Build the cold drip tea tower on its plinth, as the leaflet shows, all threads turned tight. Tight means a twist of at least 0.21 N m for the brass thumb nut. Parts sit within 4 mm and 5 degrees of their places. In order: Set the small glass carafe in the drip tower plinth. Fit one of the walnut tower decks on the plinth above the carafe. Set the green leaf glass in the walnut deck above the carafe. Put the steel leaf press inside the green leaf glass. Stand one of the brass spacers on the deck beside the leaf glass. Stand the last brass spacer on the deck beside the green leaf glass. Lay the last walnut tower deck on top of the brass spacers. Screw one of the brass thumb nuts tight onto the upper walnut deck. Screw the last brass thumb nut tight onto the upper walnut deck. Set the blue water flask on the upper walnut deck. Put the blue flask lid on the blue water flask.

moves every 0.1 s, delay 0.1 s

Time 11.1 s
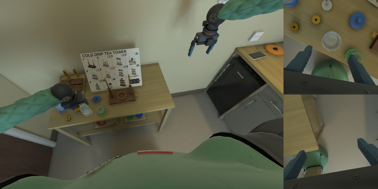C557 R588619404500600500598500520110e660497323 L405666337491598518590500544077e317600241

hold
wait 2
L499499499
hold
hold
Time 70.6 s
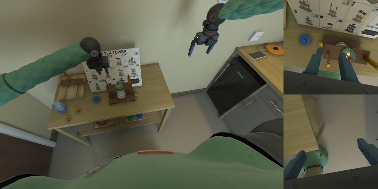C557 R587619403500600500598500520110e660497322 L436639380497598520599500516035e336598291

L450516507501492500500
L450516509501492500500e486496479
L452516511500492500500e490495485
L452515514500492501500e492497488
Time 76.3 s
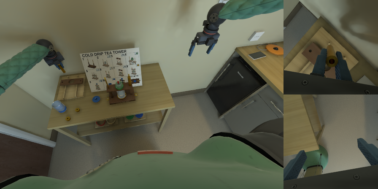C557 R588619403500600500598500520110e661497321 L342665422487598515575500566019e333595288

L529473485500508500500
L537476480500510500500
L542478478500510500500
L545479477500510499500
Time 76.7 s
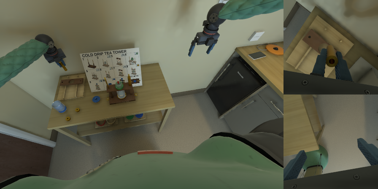C557 R588619403500600500598500520110e661497321 L357654414488598517583501555019e329592282

L546479477500510499500
L547479476499510500500e500497502
L545481477499510500500e501496504
L544480477500510499500e502498505
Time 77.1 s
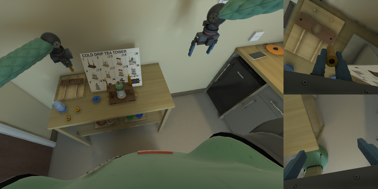C557 R588619403500600500598500520110e660497322 L378646404491598518591501542019e326591280

L545480476500509499500
L546480476500510500500
L546480477500510500500
L545480477499510499500
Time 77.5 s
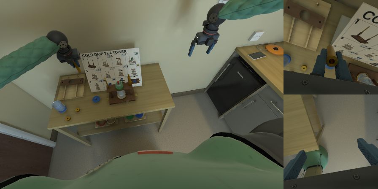C557 R588619403500600500598500520110e660497322 L398638395493598520596501528019e327590281

L545480476499510499500
L545480476500510500500e509500516
L546479476500510500500e510498519
L545479477500510499500e511500519
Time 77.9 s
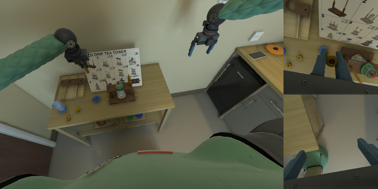C557 R588619403500600500598500520110e660497322 L418629385496598520599501513019e329589286

L544480477500510499500e513502520
L543480477500510500500e515502522
L539482479500509500500e515501522
L531489483500507500500
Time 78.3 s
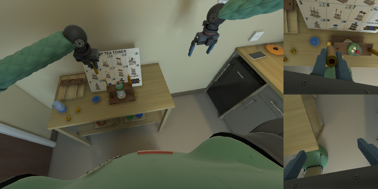C557 R588619403500600500598500520110e660497322 L437621375500598520600501498019e334589294

L521498488499505500500
L511507492
L505512495500501499500
L501508497
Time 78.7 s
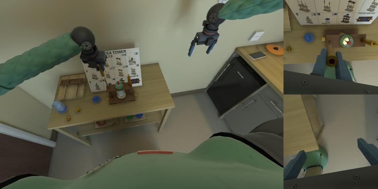C557 R587619403500600500598500520110e660497322 L443624372501598520600501493019e336592296

hold
L499498499
hold
hold
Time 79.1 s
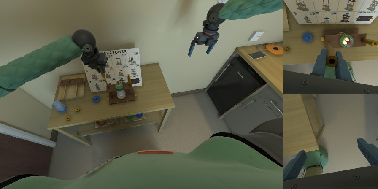C557 R588619403500600500598500520110e660497322 L443625372501598520600500493019e336592296

L499501499
L498503499
L498504499501500501500
L499504499
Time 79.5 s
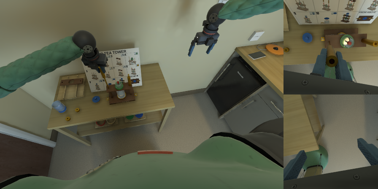C557 R587619403500600500598500520110e660497322 L443626372500598520600501493019e336593296

L500504499
L500504499
L499504499
L499504498
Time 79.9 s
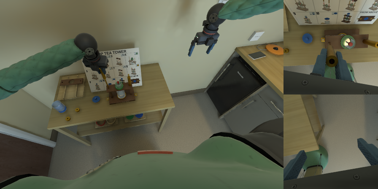C557 R588619403500600500598500520110e660497322 L443629372500598520600501493019e336594295

L499504498
L499504498
L499504499
L499504499
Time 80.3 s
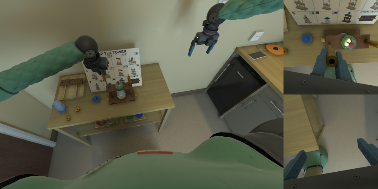C557 R588619403500600500598500520110e660497322 L443631372500598520600501493019e337595295

L499504499
hold
hold
L500499498
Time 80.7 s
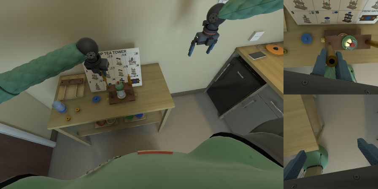C557 R588619403500600500598500520110e660497322 L443633372500598520600501493019e337596294

L500508498
L499519499
L499528499
L499533498e504513496
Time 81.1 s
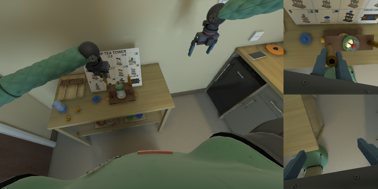C557 R587619403500600500598500520110e660497322 L443641372500598520600501493019e337599293

L499531499e504511497
L499528499e504512497
L500519498e504509499
L500510498
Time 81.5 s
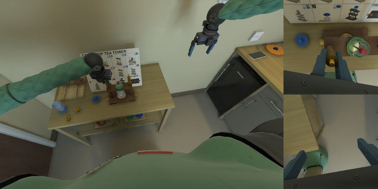C557 R588619403500600500598500520110e660497322 L443653372500598520600501493019e338604290

L499503499
hold
hold
L500499499500500500517
hold
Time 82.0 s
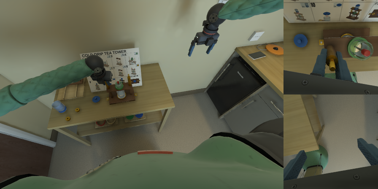C557 R588619403500600500598500520110e660497322 L443655372500598520600501493019e338604290

hold
hold
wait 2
L499487498
L499474498
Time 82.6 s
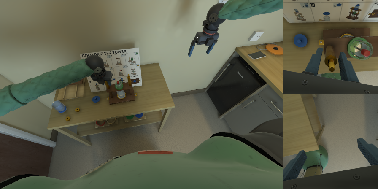C557 R587619403500600500598500520110e660497322 L443654372500598520600501493036e338603291

L499462499
L497455500
L493455502
L488465503e494482504
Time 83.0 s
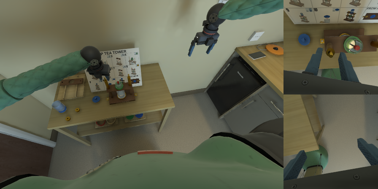C557 R588619403500600500598500520110e660497322 L442637373500598520600501493036e336597293

L481479505499506500500
L475491508498512501500
L467505511498516502500
L461516513498518502500
